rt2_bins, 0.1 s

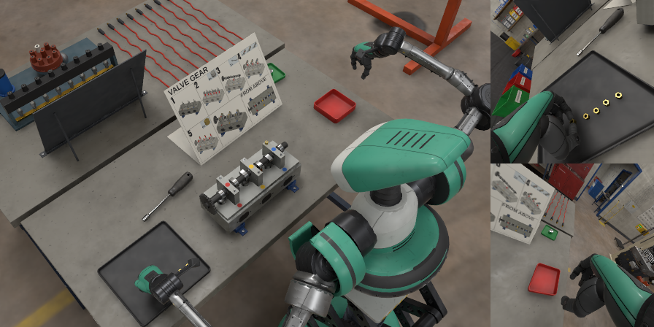R 472 -400 251, -1 0 -100, 97 -26 -1, 22, tips 15 21 124, 16 72 125, 6 44 74, -10 40 66, -21 39 60. L 382 521 14, 0 0 -100, -100 -6 0, 0, tips 18 -35 106, 19 -55 108, 7 -45 63, -10 -43 56, -22 -42 51. Base. Camera -257 697 1404, 47 -38 -80, -65 -76 -2

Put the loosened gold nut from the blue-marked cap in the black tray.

0 128 128 128 128 128 128 196 128 128 128 128 128 128 128 128 128 128 128 128 128 128 128 128 128 126 128 128 128 255 128 128 128 128 128 128 128 128 128 128 128 128 128 128 128 128 128 128
